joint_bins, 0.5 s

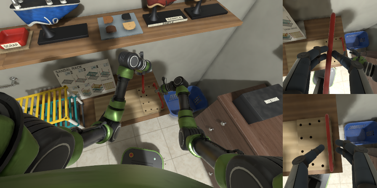R joints -6 17 72 46 -83 59, 619 -66 145, 39 17 -91, 41 -91 0, 28, tips 0 -23 146, 12 22 146, -12 22 147. L joints -13 15 115 27 -92 115, 593 79 378, 42 7 -91, 18 -98 0, 8, tips 0 12 144, 12 -12 146, -12 -13 146. Torso joints 816. Base. Camera 94 17 985, 49 7 -87, 15 -99 0

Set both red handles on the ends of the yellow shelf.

128 128 127 128 129 128 57 128 128 128 128 128 128 128 128 128 129 129 129 129 126 128 0 128 128 128 128 128 128 128 128 128 128 128 128 128
